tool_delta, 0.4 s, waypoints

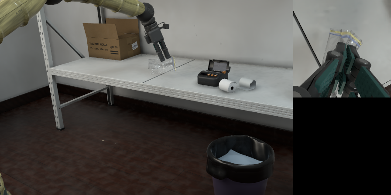R 60 367 1585, 34 94 7, 18 1 -98, 2. Camera 892, -2 34 94, 100 7 0

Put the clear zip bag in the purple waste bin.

R521635500508500480498
